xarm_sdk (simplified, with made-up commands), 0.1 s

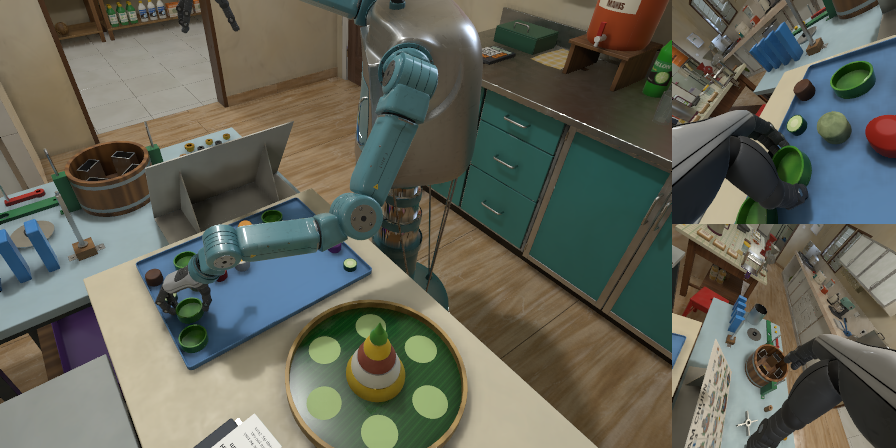R 504 35 479, 0 0 -100, 100 0 0, 96, tips 15 -12 123, 21 106 124, 4 106 125. L 548 497 25, 1 0 -100, -100 3 -1, 52, tips 15 -15 124, 21 -80 125, 4 -82 125. Base. Camera 240 1146 813, -2 -76 -65, -100 3 0
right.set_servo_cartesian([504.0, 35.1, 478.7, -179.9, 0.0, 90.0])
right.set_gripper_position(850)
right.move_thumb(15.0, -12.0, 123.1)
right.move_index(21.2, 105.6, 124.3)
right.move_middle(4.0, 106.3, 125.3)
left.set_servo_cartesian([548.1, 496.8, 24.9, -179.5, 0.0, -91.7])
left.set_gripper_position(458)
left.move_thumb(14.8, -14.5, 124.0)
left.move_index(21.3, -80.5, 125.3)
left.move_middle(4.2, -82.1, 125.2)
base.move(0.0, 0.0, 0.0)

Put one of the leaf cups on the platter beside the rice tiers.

right.set_servo_cartesian([503.9, 35.1, 478.8, -179.9, 0.0, 90.0])
left.set_servo_cartesian([542.3, 501.7, 53.5, -179.4, 0.0, -91.2])
left.set_gripper_position(326)
left.move_thumb(15.9, -24.5, 123.0)
left.move_index(21.1, -71.8, 124.1)
left.move_middle(3.9, -77.4, 124.1)
